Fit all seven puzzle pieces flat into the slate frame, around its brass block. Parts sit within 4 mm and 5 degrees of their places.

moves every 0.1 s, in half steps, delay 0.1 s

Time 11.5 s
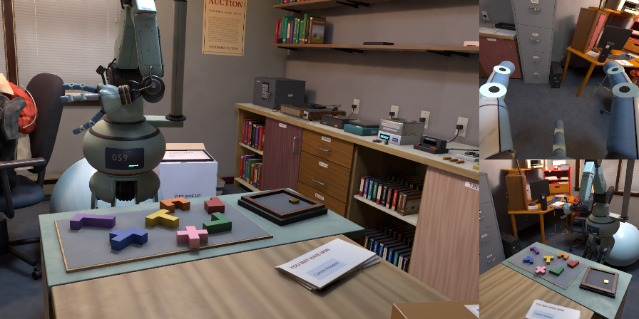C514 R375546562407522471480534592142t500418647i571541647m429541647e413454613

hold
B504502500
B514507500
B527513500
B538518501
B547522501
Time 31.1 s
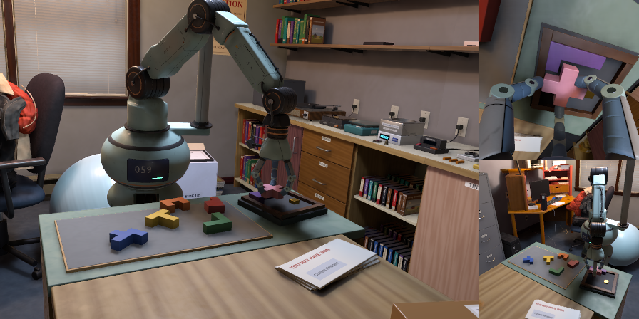C514 R529593537499600502592500539055t500465646i531517647m470518646e476474576

R499510498
R500512500
R500512500
R500510500
R498510501
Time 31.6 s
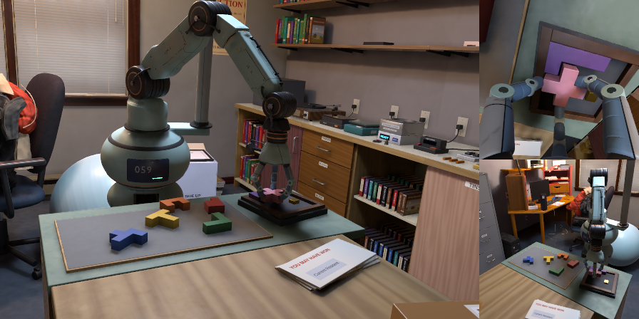C514 R529596537499600502592500538055t500465646i531517647m470518646e477476575

R498510501
R497510499t500506499i491495497m507495498
R496510500
R496510501
R498508501
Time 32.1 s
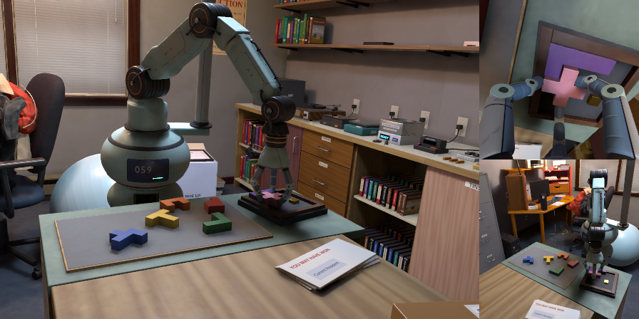C514 R528599537499600502592500538055t500464647i530517646m469518646e477477575

hold
Ri492495498
Rm508497499
hold
Rt500504499i494496498m505497499
Rt500501500i498499500m502499500
Rt500499500i501500500m499500500
Rt500497500i503501500m497501500
Rt500495500i504502500m496502500
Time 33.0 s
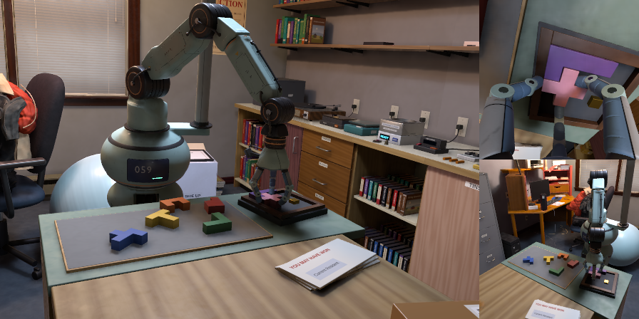C514 R528600537499600502592500538057t500463647i532518647m468519647e477478575

hold
hold
hold
R500498500
R500484500
R496468500500502500500
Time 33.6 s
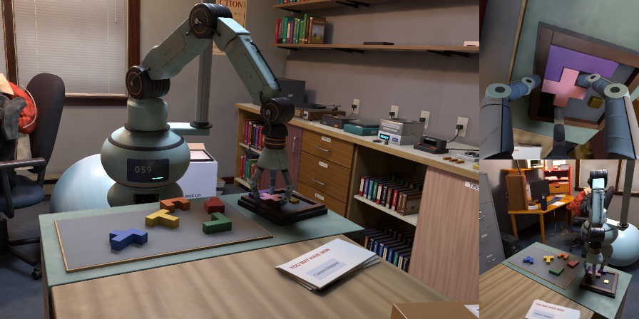C514 R528599537499600502592500538065t500459647i535520647m465520647e477478575

R478454493497510497500
R454446488496520495500
R426460479493532492500
R404480475491540493500
R399494472497546499500
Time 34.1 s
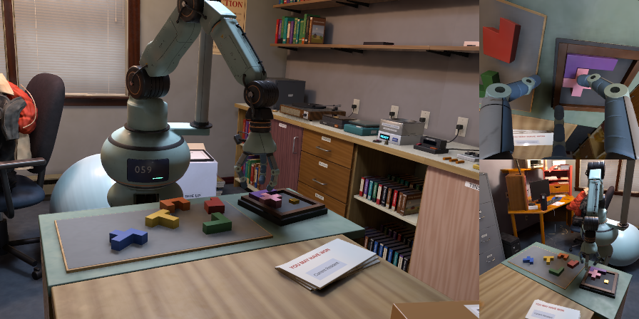C514 R516588533504600496598497520065t500459647i535520647m465520647e468467577

R400502470506548504500
R409508471509540507500
R422512476509530507500
R445514485505518507500
R469516493501508504500
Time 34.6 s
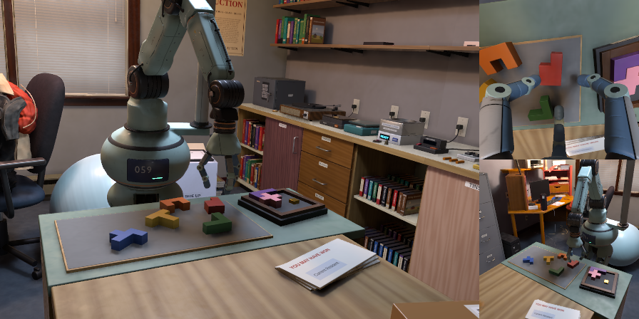C514 R491590526500600500599500484065t500459647i535520647m465520647e456462573

R488512496
hold
R500500500
R500500500
Rt500498500i502501500m498501500
R500508500
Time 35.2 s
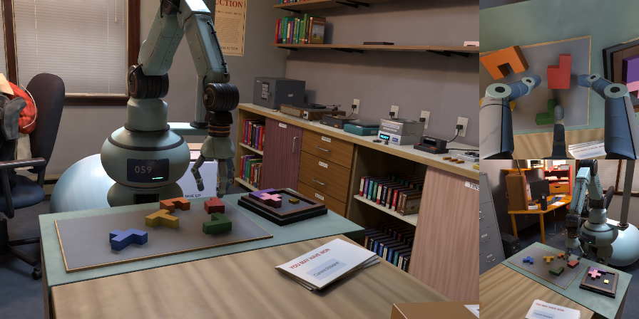C514 R489592526499600501598501482065t500459647i535520647m465520647e455463571

R500516500t500499500
R500526500
R502530499
R500532500
R500528500
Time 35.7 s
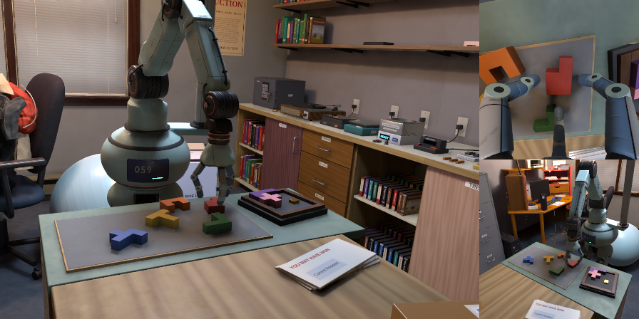C514 R489598526499600501598501482069t500458647i537521647m463521647e457466569

R500522500
R500516500
hold
hold
hold
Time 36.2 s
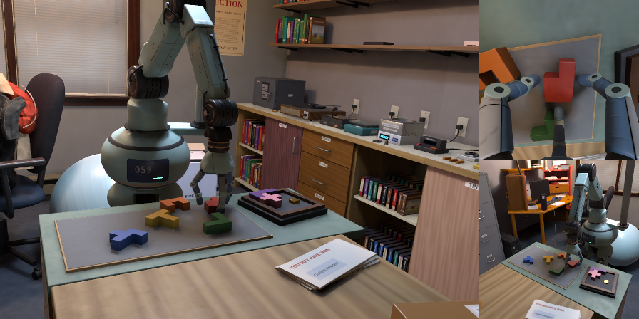C514 R489602526499600501598501482069t500458647i537521647m463521647e458469567

Rt500512500i489494500m511494500
hold
Rt500511500i490494500m510494500
Rt500503499i496497499m503498499
Rt500505498i493494497m505497498
Ri493493496m504497497
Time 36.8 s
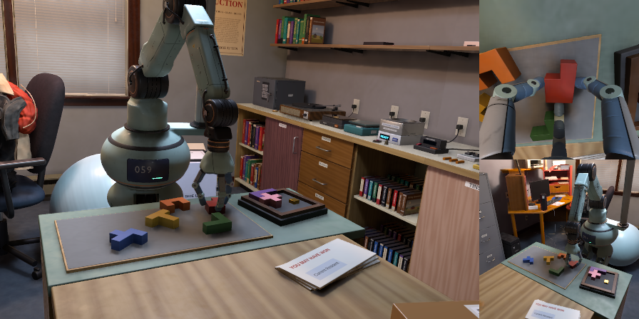C514 R489602526499600501598501482050t500466647i529518647m474515647e458469567

R500492500t500509498i491492497m507496498
R500478500m506497498
R504460500
R512440504500498500500
R536440510500494500500i491491497
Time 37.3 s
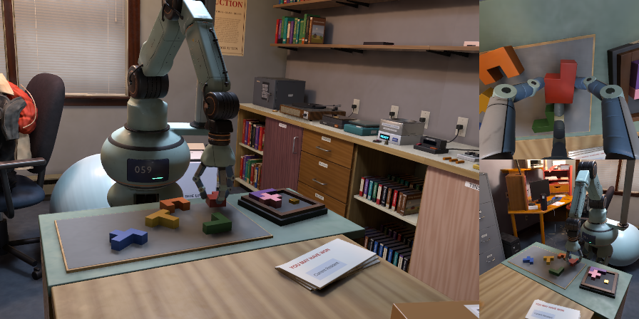C514 R489596526499600501598501482047t500467647i529518647m475514645e457466569

R567454517500492500500
R591474520500488500500
R599492522502486499500
R599500522502484499500
R599500522500484500500i492490497m505497499
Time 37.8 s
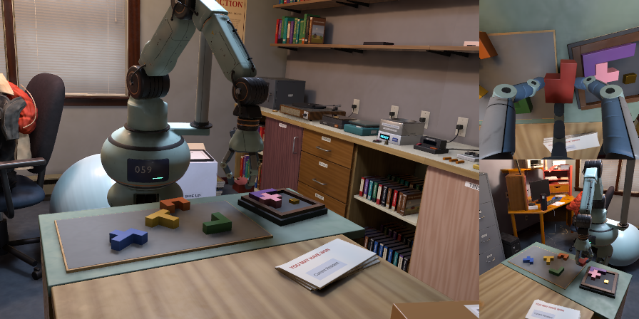C514 R511587531499600501600501492047t500467647i529518647m475514645e463465575

R599500522500484500500
R599500522502484499500
R599500524501484497500
R599500522499486498500
R591502520499490498500
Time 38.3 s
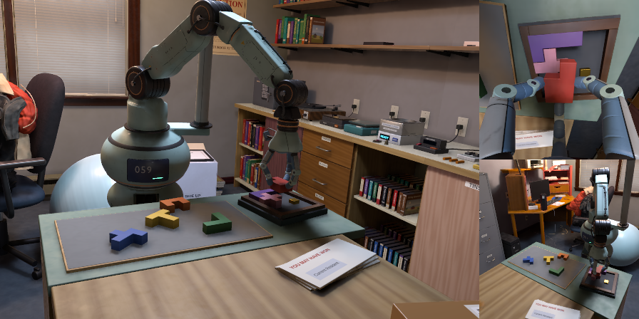C514 R538587537498600501600502508047t500467647i529517647m476514646e478475578

R580508518499492498500
R559514514499494498500
R533520509m503498499
R513518501
hold
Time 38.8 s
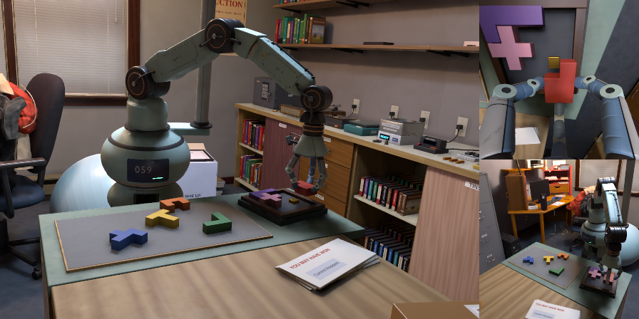C514 R554591541498600500599501513047t500467647i529517647m476514646e488487580

R500502500
hold
hold
R500502500
R500504500
R500508500501500502500
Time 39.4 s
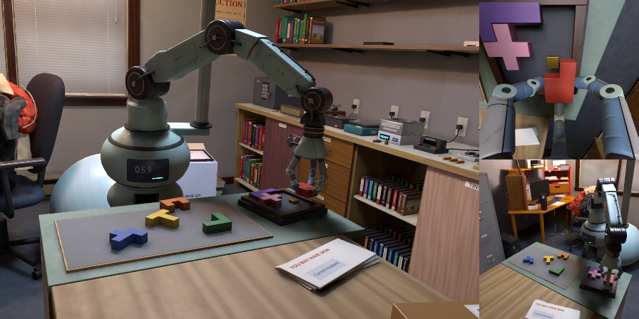C514 R555591541499600500599501513047t500467647i529517647m476514646e489488580

R500510500
R502510499
R501510497500498500500
R499510498501498502500
R500510500
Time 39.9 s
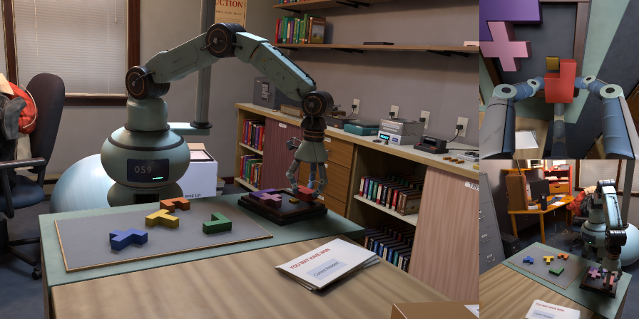C514 R555594540498600501599502514047t500467647i529517647m476514646e490490579

R500510500
R500510500
R500510500
R500512500t500509497i491490496m502498499
R500512500
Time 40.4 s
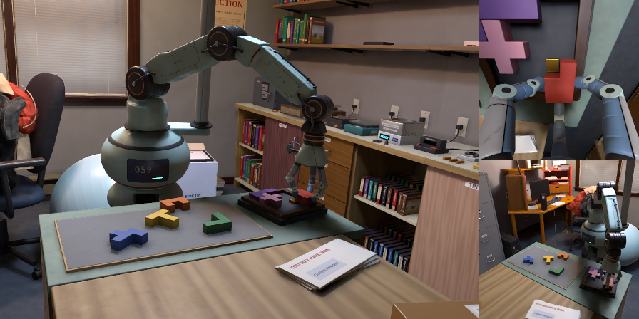C514 R555597540497600501599503514047t500467647i529517647m476514646e490492579

R502510499
R502508499
R502508499
R500506500
hold
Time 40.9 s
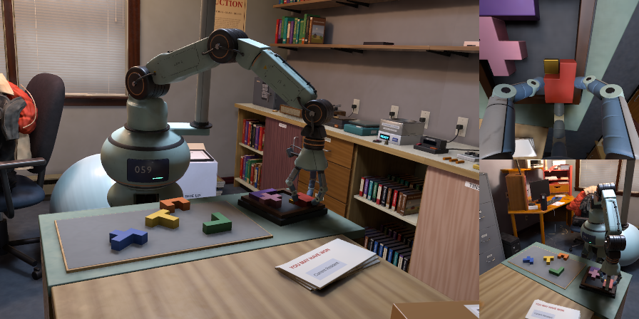C514 R555600540497600501599503514048t500467647i529517647m475514646e491494578

R500500500
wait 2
Rt500505499i496495499m501499500
Rt500499500i499500500m500500501
Rt500498500i502501500m498501500
Rt500496500i504502500m496502500
Rt500494500i506503500m492505500
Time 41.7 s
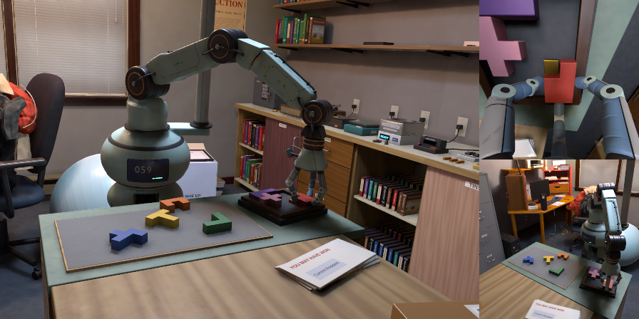C514 R555600540497600501599503514050t500465647i530518647m475515646e491494578

hold
Rt500498499i502501499
Rm497501500
R500492500t500501500i499499500m498501500
R500478500
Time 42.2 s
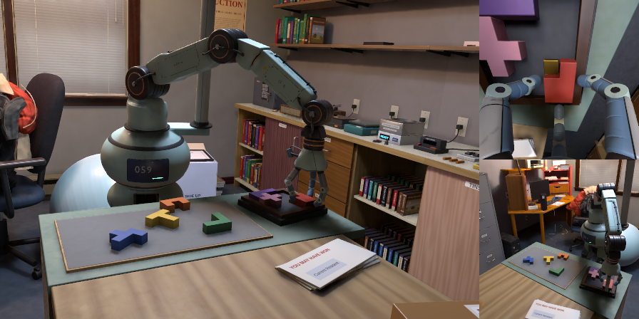C514 R555600540497600501599503514063t500460646i535520646m467519646e491494578

R489460500
R469448497499500496500
R441450493492500490500
R415466490487500484500
R399480489484500480500
